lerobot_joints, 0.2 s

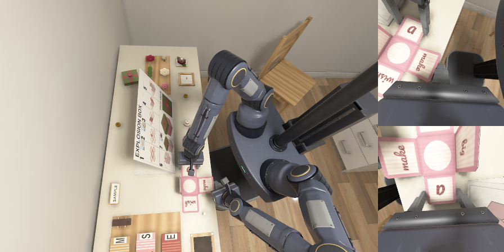R joints -24 49 -8 111 -14 22 138, 418 -40 15, 5 15 -99, 96 -28 0, 75. L joints 19 41 15 133 33 9 52, 323 78 24, 2 -57 -82, -100 -4 0, 0. Torso joints 532. Base. Camera 567 146 923, -22 -39 -89, -94 32 9
{"right_j1.pos": -24.3, "right_j2.pos": 48.8, "right_j3.pos": -8.4, "right_j4.pos": 111.2, "right_j5.pos": -14.2, "right_j6.pos": 21.7, "right_j7.pos": 137.8, "right_grip.pos": 68, "left_j1.pos": 18.6, "left_j2.pos": 41.4, "left_j3.pos": 15.1, "left_j4.pos": 132.6, "left_j5.pos": 33.3, "left_j6.pos": 9.2, "left_j7.pos": 51.9, "left_grip.pos": 0, "t1.pos": 532.2, "forward.pos": 0.0, "left.pos": 0.0, "turn_left.pos": 0.0}

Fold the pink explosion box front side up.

{"right_j1.pos": -24.7, "right_j2.pos": 49.3, "right_j3.pos": -8.7, "right_j4.pos": 110.8, "right_j5.pos": -14.2, "right_j6.pos": 21.9, "right_j7.pos": 138.0, "right_grip.pos": 66, "left_j1.pos": 14.8, "left_j2.pos": 38.5, "left_j3.pos": 12.9, "left_j4.pos": 131.5, "left_j5.pos": 33.6, "left_j6.pos": 12.7, "left_j7.pos": 54.3, "left_grip.pos": 0, "t1.pos": 532.2, "forward.pos": 0.1, "left.pos": 0.1, "turn_left.pos": 0.0}
